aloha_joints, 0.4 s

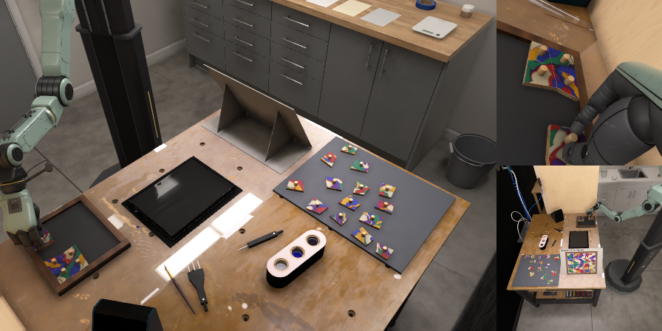R joints -15 36 62 12 -64 -21, 764 247 40, 0 0 -100, 83 56 0, 4, tips 19 37 149, 22 68 150, 8 52 87, -13 48 77. Torso joints 705. Base. Camera 1253 1054 1027, -69 -22 -69, -30 95 0
[-0.267, 0.634, 1.090, 0.216, -1.111, -0.366, 0.04, 0.019, 0.037, 0.149, 0.022, 0.068, 0.150, 0.008, 0.052, 0.087, -0.013, 0.048, 0.077, 0.705, 0.000, 0.000, 0.000]

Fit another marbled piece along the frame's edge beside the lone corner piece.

[-0.270, 0.637, 1.148, 0.208, -1.170, -0.348, 0.20, 0.019, 0.027, 0.149, 0.020, 0.085, 0.150, 0.008, 0.052, 0.089, -0.013, 0.048, 0.079, 0.705, 0.000, 0.000, 0.000]
